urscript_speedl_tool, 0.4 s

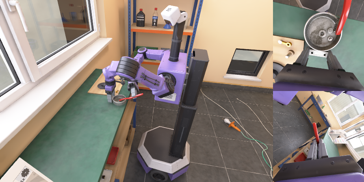R -2 638 869, 5 17 -98, -40 -90 -17, 8. L -167 685 904, -1 100 0, -17 0 -98, 57. Base. Camera 1528, 1 57 82, 100 -2 0

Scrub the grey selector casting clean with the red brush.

speedl(in_tool([-0.047, 0.004, -0.013, 0.00, 0.02, 0.14]), a=5) # right
rq_move(255) # right
speedl(in_tool([0.000, 0.000, 0.000, 0.00, 0.00, 0.00]), a=5) # left
rq_move(127) # left
set_base([0.000, 0.000, 0.000])
